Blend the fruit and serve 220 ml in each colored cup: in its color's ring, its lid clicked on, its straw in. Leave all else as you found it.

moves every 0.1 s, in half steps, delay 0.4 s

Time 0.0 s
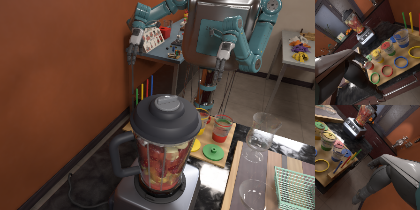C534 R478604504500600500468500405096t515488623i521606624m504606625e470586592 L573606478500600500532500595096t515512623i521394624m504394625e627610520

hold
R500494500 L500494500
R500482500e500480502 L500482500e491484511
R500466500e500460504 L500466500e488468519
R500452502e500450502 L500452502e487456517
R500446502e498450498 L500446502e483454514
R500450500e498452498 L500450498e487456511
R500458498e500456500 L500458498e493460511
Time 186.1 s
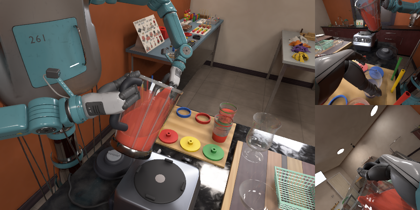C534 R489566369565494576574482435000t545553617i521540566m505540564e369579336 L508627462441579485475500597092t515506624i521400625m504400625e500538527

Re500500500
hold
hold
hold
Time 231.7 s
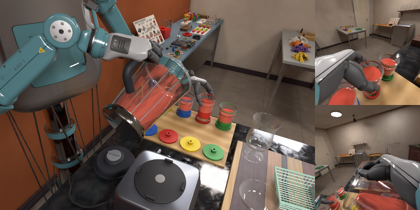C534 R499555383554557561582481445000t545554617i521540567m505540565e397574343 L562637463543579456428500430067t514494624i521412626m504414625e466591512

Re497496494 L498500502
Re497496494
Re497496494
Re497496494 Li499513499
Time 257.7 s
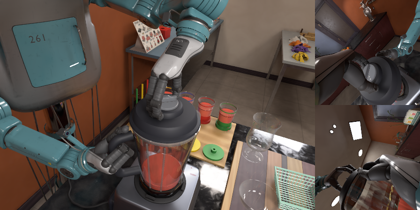C534 R488582341574440530529487405000t544553617i521540567m506540564e384597372 L505565348501600499554500584067t513495624i521413626m504413625e495534431

L498490500
L500492500
L500494500
Lt500482499i499511500
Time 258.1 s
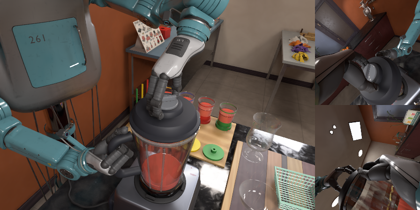C534 R488582341573439530528488405000t544553617i521540566m506540564e384597372 L505564348500600501554499584067t514494625i521412626m504413625e495533430

L500498500
hold
hold
L500476500
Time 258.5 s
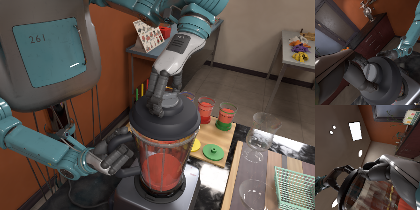C534 R488582341573439530528488405000t544553617i521540566m506540564e384597372 L505563348500600500554500584067t514494625i521412626m504413625e495532430

L498454500
L498464500
hold
hold
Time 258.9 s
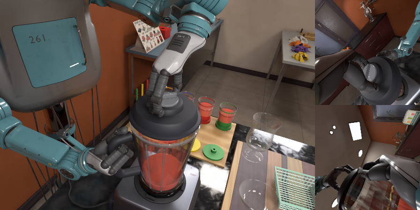C534 R488582341573439530528488405000t544553617i521540566m506540564e384597372 L505563348500600500554500584067t514494625i521412626m504413625e495532430

L500498498
hold
hold
L500500500
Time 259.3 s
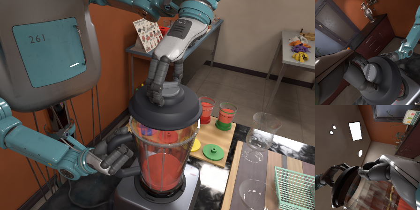C534 R488582341573439530528488405000t544553617i521540566m506540564e384597372 L505557348500600500554500584067t514494625i521412626m504413625e494528429

Lt499482499i500512500
L500502500
L500514502
L501528506e513518515
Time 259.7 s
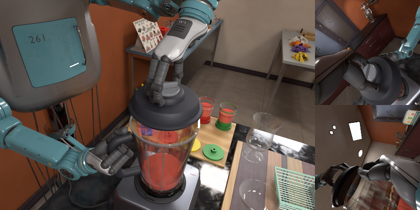C534 R488582341573439530528488405000t544553617i521540566m506540564e384597372 L505556348500600500554500584067t514494625i521412626m504413625e494528429

L503532506
L500528502
L498522500
L500518498
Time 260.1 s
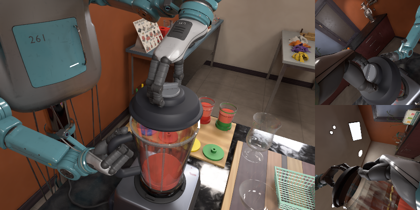C534 R488582341573439530528488405000t544553617i521540566m506540564e384597372 L505558348500600500554500584067t512494624i522412626m504413625e495529429

L500514500
L500516500t502482499i499511499
L500522498
L500526498
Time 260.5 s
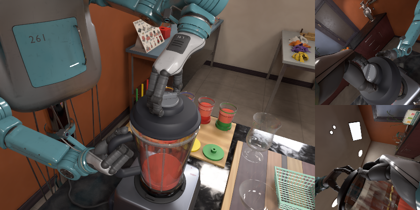C534 R488582341573439530528488405000t544553617i521540566m506540564e384597372 L505564349500600500554500584067t512494624i522412626m504413625e496533432

L500528500t505481500
L500530500
hold
hold
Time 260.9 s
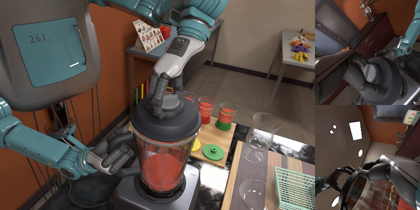C534 R488582341574439530528487405000t544553617i521540567m506540564e384596372 L505565349501600500554500584067t511496624i521414625m504414625e496533432

hold
L498518502
L500506502
L500500500
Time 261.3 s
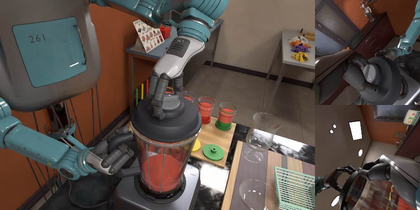C534 R488582341574440530529487405000t544553617i521540567m506540564e384596372 L505565349501600499554500584067t511496624i521414625m504414624e496534432

L500494500
L500492500
L500490500t501482499
L500492500
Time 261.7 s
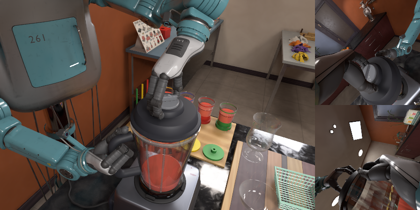C534 R488582341574440531529487405000t544553617i521540567m506540564e384597371 L505565349501600500554500584067t512495624i521413625m504414625e496534432

L500494500
hold
Lt499482499
hold
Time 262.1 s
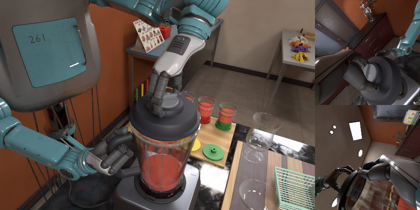C534 R488582341573439530528487405000t544553617i521540567m506540564e384597372 L505564349500600500554500584067t515495625i521413625m504414625e496533431

hold
L498476500
L498454500
L498464500
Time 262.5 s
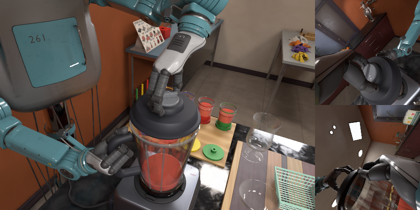C534 R488582341573439530528488405000t544553617i521540567m506540564e384597372 L505563349500600500554500584067t514495624i521413625m504413625e496532431

hold
L500498498
hold
hold
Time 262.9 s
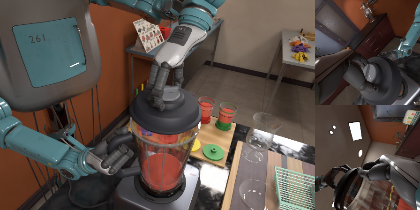C534 R488582341573439530528488405000t544553617i521540567m506540564e384597372 L505558349500600500554500584067t512495624i521413625m504413625e496529431

L500500500
hold
hold
L498514496
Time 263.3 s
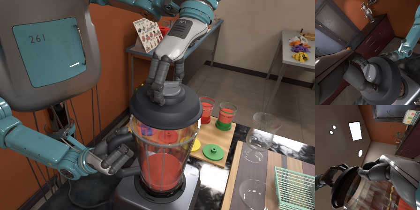C534 R488582341573439530528488405000t544553617i521540567m506540564e384597372 L505557349500600500554500584067t512495624i521413625m504413625e495528430

L495530492
L495532492
L498528496
L498522500t499482499i500511500
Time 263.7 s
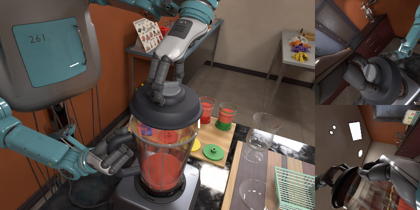C534 R488582341573439530528488405000t544553617i521540567m506540564e384597372 L505557349500600500554500584067t512495624i521413625m504413625e495529430

L500518500
L500514500
L500516498
L500522498
